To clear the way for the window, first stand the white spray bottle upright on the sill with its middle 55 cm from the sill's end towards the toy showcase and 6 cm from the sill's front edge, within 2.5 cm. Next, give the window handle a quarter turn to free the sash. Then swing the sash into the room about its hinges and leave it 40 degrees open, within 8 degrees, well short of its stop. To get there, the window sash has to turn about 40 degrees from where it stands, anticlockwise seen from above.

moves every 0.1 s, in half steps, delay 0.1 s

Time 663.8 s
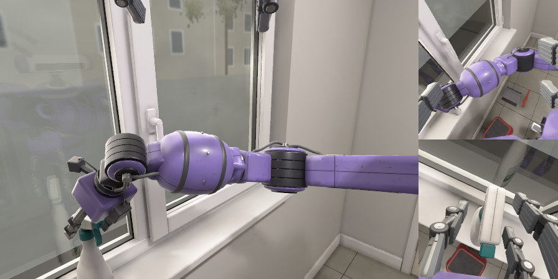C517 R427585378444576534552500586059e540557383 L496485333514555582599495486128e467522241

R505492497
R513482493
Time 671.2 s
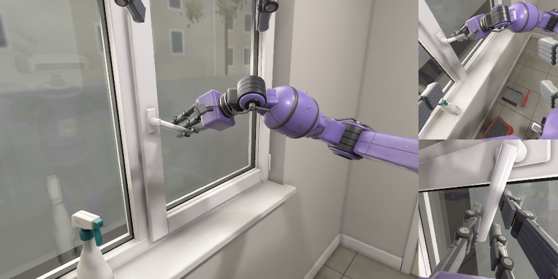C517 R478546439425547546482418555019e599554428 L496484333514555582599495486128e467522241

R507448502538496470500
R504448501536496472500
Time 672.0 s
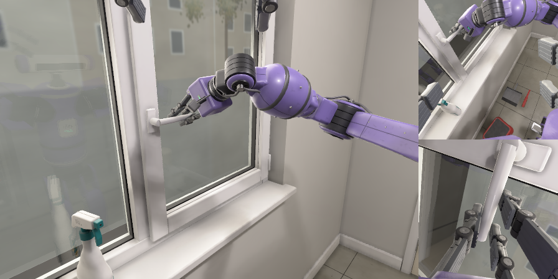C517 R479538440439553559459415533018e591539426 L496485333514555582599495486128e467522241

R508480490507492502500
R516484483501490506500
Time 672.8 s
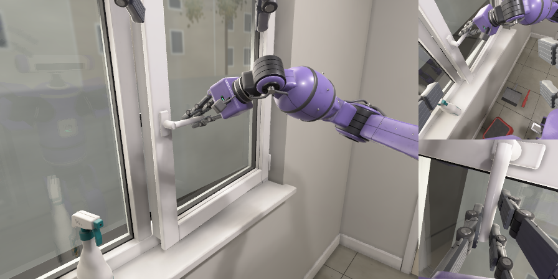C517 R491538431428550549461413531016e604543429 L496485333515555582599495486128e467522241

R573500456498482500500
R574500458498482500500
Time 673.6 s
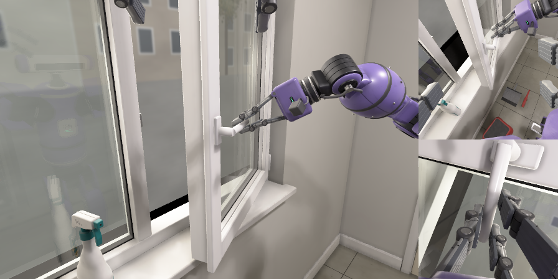C517 R523538415417549526454413520016e645540426 L496485333515555582599495486128e467522241

R564502484500490500500
R547502492500494498500e574450452
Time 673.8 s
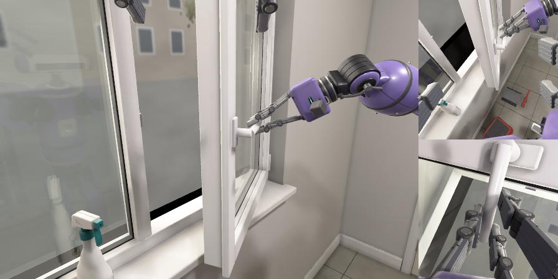C517 R532538412415549520454413517016e658536421 L496485333515555582599495486128e467522241

R533502492500496498500e558448452
R530502490501496498500e526520487
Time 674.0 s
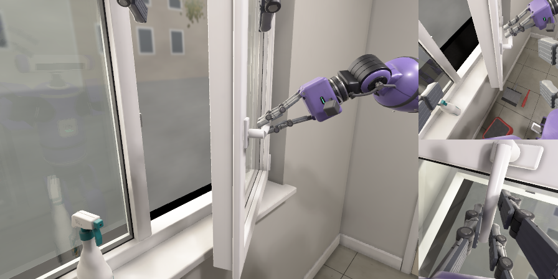C517 R536538411415549517453413515016e667531415 L497485333515555582599495486128e467522241

R547500490500494498500e513604511
R567500487500488500500e516630504
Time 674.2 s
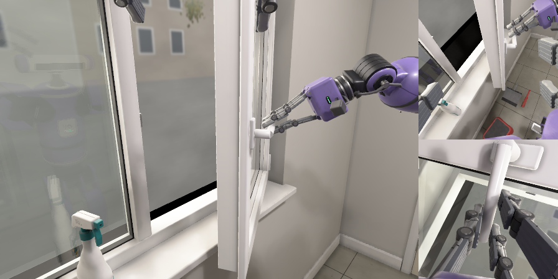C517 R540538410415550516452413514016e671532413 L496485333515555582599495486128e467522241

R579500488500486500500
R582500491500486500500
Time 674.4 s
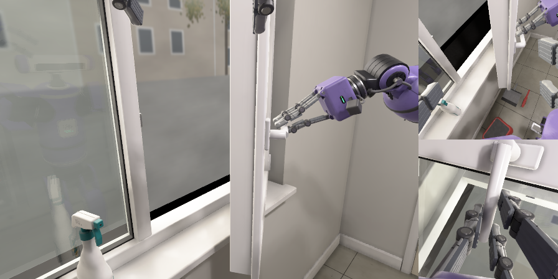C517 R548538408414550510451413511016e673547414 L496485333515555582599495486128e467522241

R575502493500488500500
R559502497500490500500
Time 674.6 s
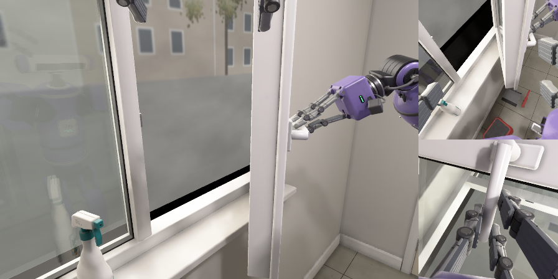C517 R558538407413550505451413507016e674560411 L497484333515555582599495486128e467522241

R543502499500494500500
R531502500500496498500
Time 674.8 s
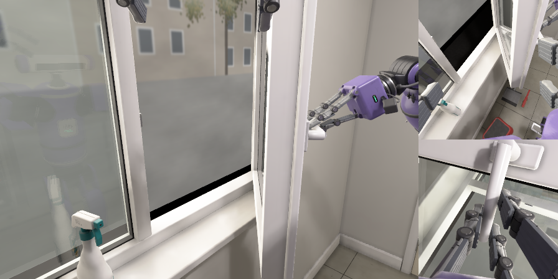C517 R564538407413549501451413505016e675568409 L497485333515555582599495486128e467522241

R521502501500498498500
R511502501
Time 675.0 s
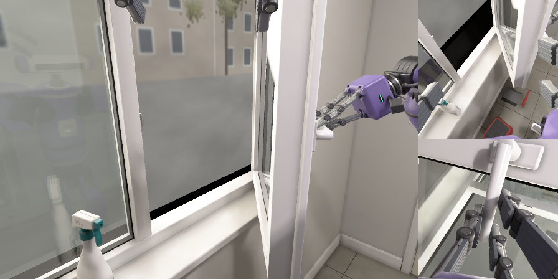C517 R567538406413549499451413504016e676571408 L496485333515555582599495486128e467522241

hold
hold
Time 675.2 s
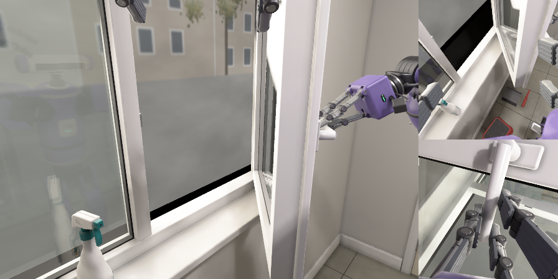C517 R568538406413549499451413504016e676572408 L496485333514555582599495486128e467522241

hold
R498508500500502500530
hold
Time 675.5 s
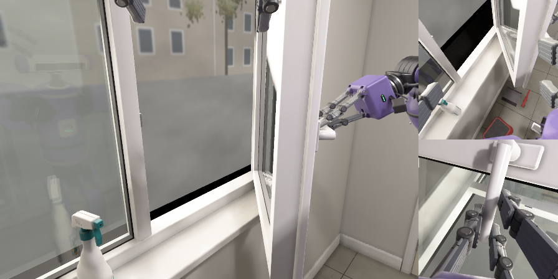C517 R568538406413550499450413504016e676572407 L496485332514555582599495486128e467522241

hold
hold
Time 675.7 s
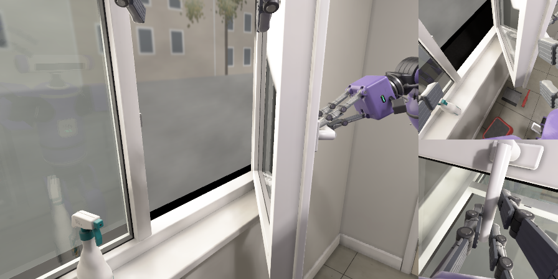C517 R567538406413549499451413504016e676572407 L496485332514555582599495486128e467522241

hold
hold
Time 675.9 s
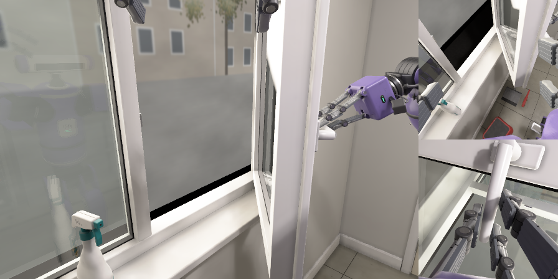C517 R567539407413549499451413504024e676573407 L496485333514555582599495486128e467522241

hold
hold
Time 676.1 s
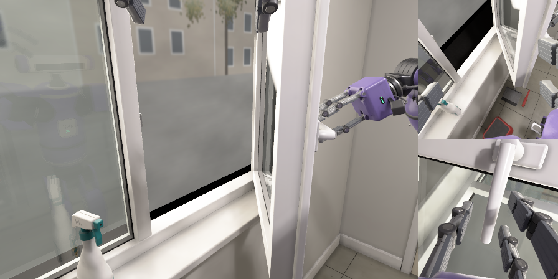C517 R567539407413549499451413504046e676573407 L496485333514555582599495486128e467522241

R504496501500500498506
R513492501
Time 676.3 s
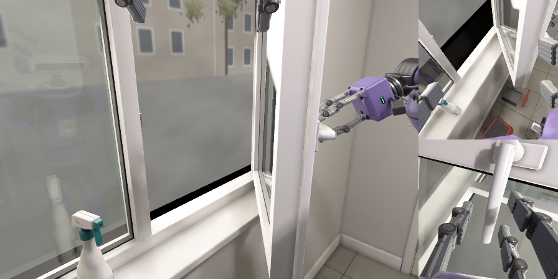C517 R567539406413549500451413504046e676573407 L496485332514555582599495486128e467522241

R525486502500500500511
R540478504
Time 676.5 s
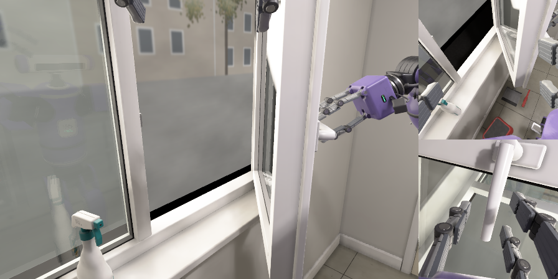C517 R569538407414550499450414505052e676572407 L496485333514555582599495486128e467522241

R550472508500500500511
R552470511
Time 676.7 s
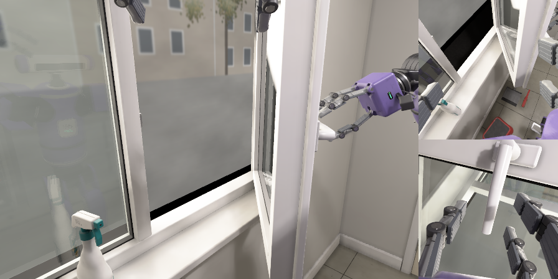C517 R573536407413550500450413505063e677573406 L496485333514555582599495486128e467522241

R544474511
R529482509
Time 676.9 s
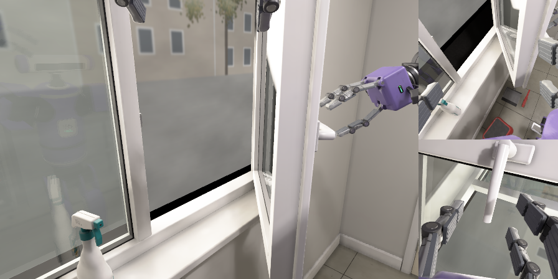C517 R579533408413550500450413505071e677573406 L496485332514555582599495486128e467522241

R516490504
R506496500
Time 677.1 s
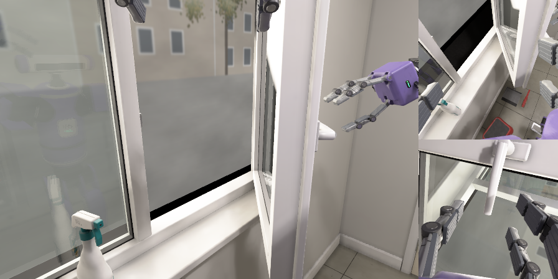C517 R583530409413550499450413505071e677573406 L496485333514555582599495486128e467522241

hold
hold
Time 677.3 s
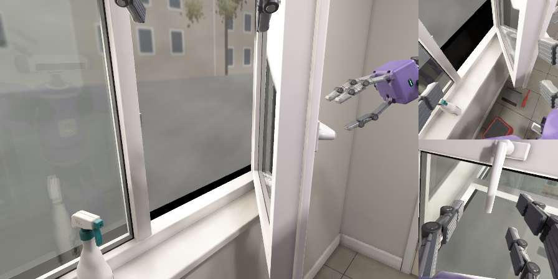C517 R583530409413550499450413505071e678573406 L496485333514555582599495486128e467522241

hold
hold
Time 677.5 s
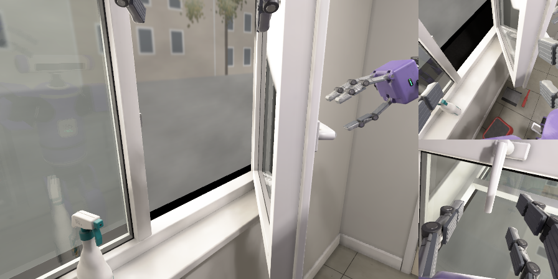C517 R583530409413550499450414505071e678573406 L496485333514555582599495486128e467522241

hold
hold
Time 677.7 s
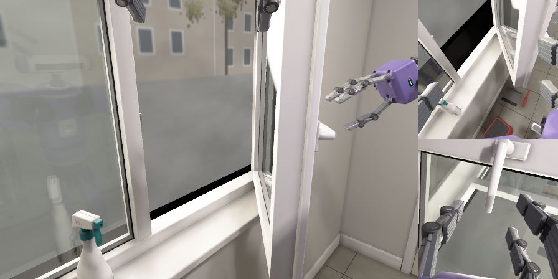C517 R583530409413550499450414505071e678573406 L496485333514555582599495486128e467522241

hold
hold
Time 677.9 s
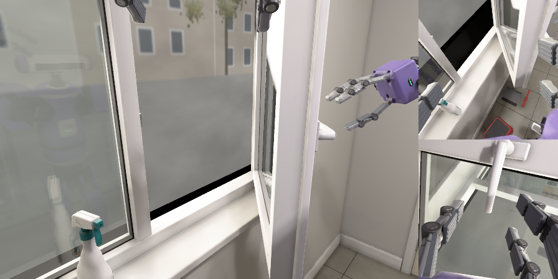C517 R583530409413550499450414505071e678573406 L496485333514555582599495486128e467522241

done
